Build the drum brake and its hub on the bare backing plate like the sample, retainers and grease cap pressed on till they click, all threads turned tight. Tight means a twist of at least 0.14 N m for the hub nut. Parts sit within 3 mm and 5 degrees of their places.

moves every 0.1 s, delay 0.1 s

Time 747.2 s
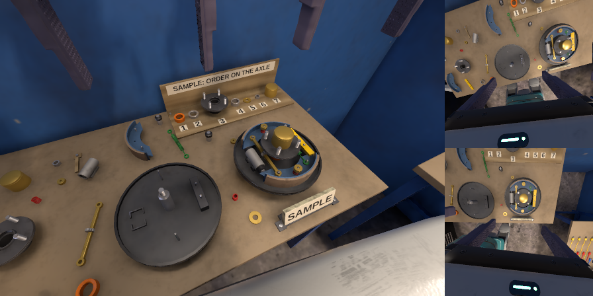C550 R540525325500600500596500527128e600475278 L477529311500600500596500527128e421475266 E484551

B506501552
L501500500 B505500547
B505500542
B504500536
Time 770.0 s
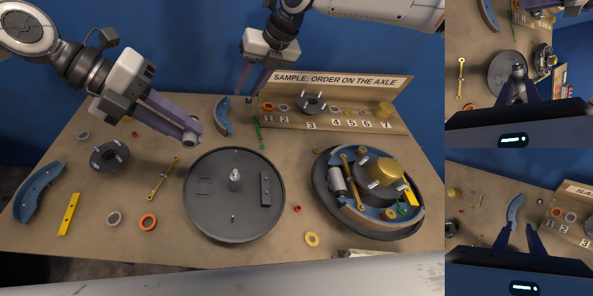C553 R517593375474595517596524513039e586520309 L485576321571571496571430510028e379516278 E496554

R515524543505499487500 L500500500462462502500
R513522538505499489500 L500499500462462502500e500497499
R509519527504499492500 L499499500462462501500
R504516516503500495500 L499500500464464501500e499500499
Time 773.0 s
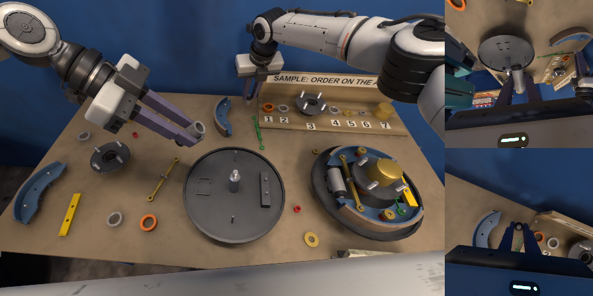C553 R523610393492596525599504515023e569530315 L485576321571571495506500600028e380512278 E496554

R491467461500503511500 L501499500
R488468456499504513500 L500499500
R487469455499504513500e542483482
R487469455499503513500e537484481
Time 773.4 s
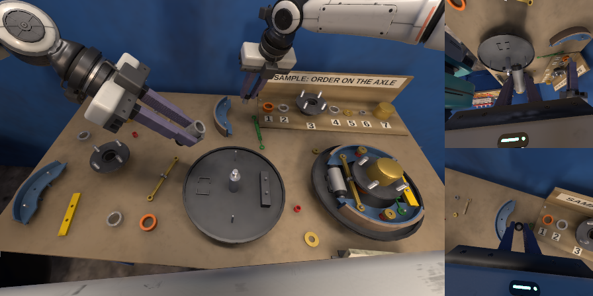C553 R518595375477593527597521510023e589520308 L485576321571571495506500600028e380512278 E496554

R487469455499503514500e534487480
R487468455498503514500
R487468455498503513500
R487468456498503513500
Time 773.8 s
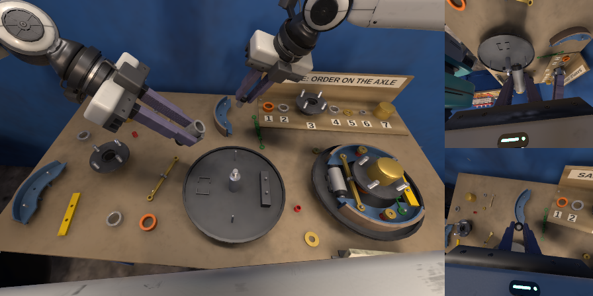C553 R513583358462588528592538506023e601515301 L485576321571571495506500600028e380512278 E496554

R487468456498503514500
R487468456498503514500e523495478
R487468455498503513500
R487468456497502513500
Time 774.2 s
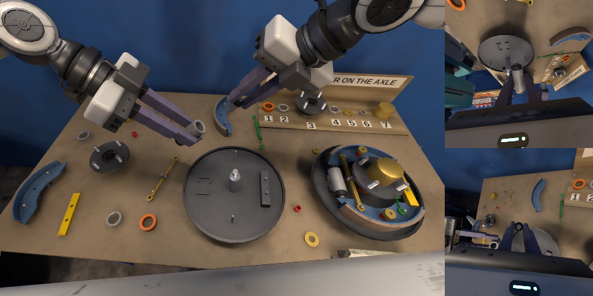C553 R507569338446579529583556500023e612514291 L485576321571571495506500600028e380512278 E496554

R486473459497502512500
R484480465498502511500
R482493477499501507500
R483505490499500504500
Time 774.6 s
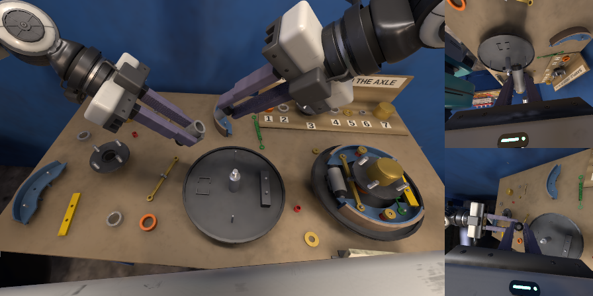C553 R499559321434569529572570496023e617513285 L485576321571571496506500600028e380512278 E496554

R489507497e494498506
hold
R500500500
hold
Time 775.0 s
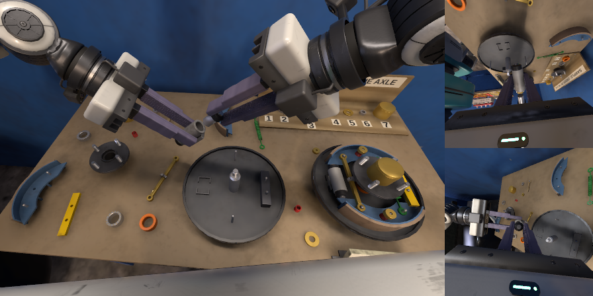C553 R497560320433568529570571496023e616512286 L485576321571571495506500600028e380512278 E496554

hold
hold
R496504501
R492508503
R491509502
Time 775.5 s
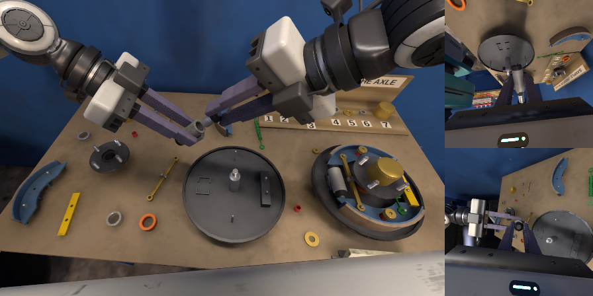C553 R495562320433569529571571496023e615512287 L485576321571571496506500600028e380512278 E496554

R493507501
R493507500
R492509500
R490511500
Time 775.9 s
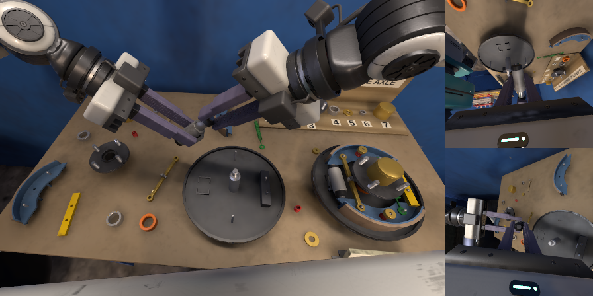C553 R492565321433568529571571496023e612512291 L484576321570571496506500600028e380512278 E496554

R489512501
R488512500
R488512500
R492509500
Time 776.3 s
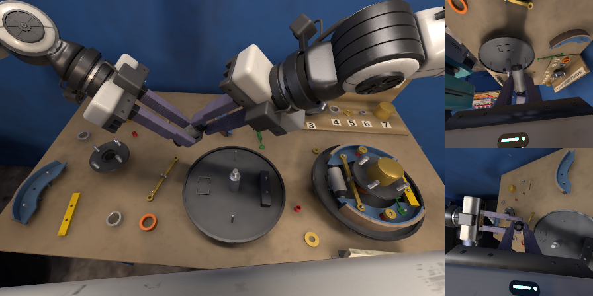C553 R488569321433568529571571496023e607514295 L484577321569572495506501600028e380512278 E496554

hold
hold
R501500499
R505496499500500500516
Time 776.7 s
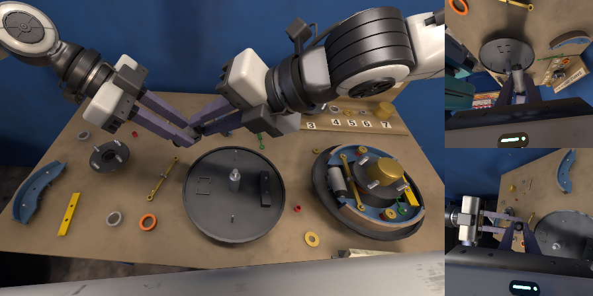C553 R488569321433568529571571496023e608514295 L484577321570572495506501600028e380512278 E496554

R504496499
Re501496498
R500500500
hold
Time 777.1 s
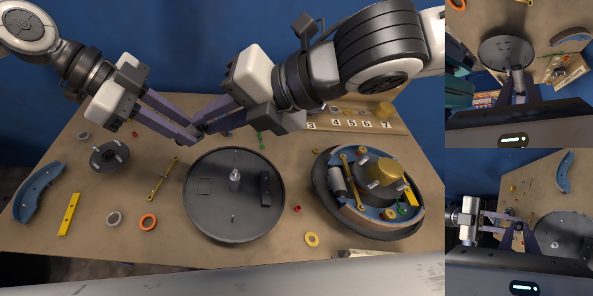C553 R489568321433568530571571496027e608513294 L485576321570571496506500600028e380512278 E496554

hold
hold
hold
R508492497 L500502499503502502500
R518484494500499499500 L501505498506506503500
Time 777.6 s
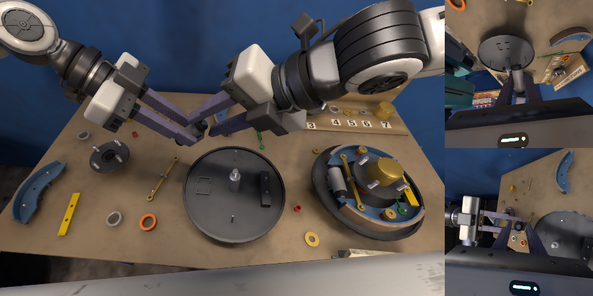C554 R490567320433568529571571496039e610512292 L485576321570572496507499600028e381512278 E496554

R529485494502496496500 L502507496508509505500
R534491496504493492485 L501509496509510507500
R531501499505490489500 L501510496510512507500
R527510503505489487500 L500510496510513507500
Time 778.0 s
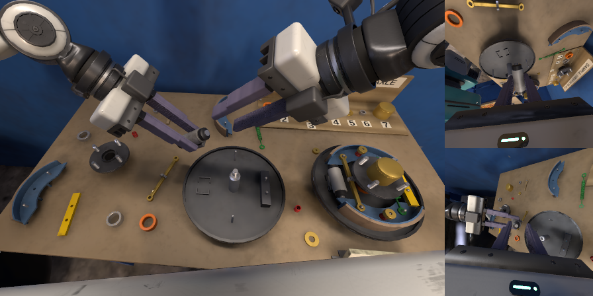C553 R504563319438574527578563507039e618513283 L485580319562578496524486596028e383510281 E496554

R526514505505488487500 L500511496510513507500
R526514505505488487500 L501510496510513507500
R526514505505487487500e503499496 L502509496509513508500
R526514505505487487500 L501510496509514508500
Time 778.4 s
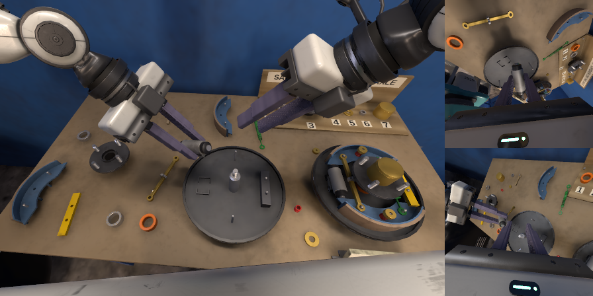C553 R514568320447582522585548524031e620515281 L486585318554584497542477588028e386508283 E496554

R527513505504487488500 L501510496508514507500e513492508
R526514505503487488500 L501510496508514507500
R526514505503486488500 L501509496508515507500
R526513505503486488500 L500510495507515508500
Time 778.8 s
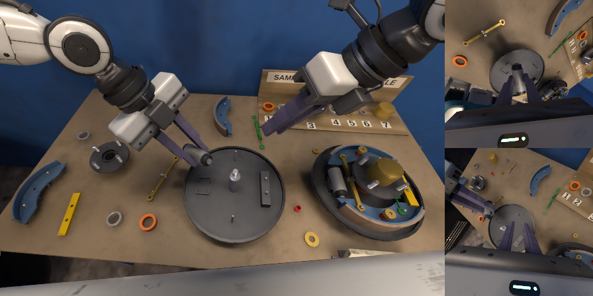C553 R526575322459590517585530544024e622515280 L486590316543590497563472573028e392505287 E496554

R526513504502486488500 L500510496506515508500
R526513505501486489500 L501509496506515507500
R526513505501485489500 L501509496505515507500
R526513505501485489500 L501510495505515508500e518494508
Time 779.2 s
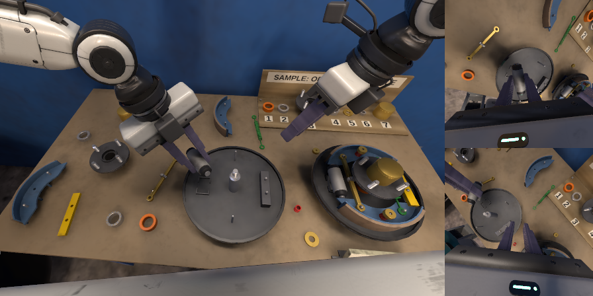C553 R539581325473596511575513565024e622517280 L487595314530595498583475550028e401503292 E496554

R526513505500485489500e499498501 L500509496505515508500e519494508
R526513504500485490500 L500509496504516507500e518496508
R526512505499485490500 L501509496504516507500e518498508
R526512505498485490500 L501509496503516508500e519499508
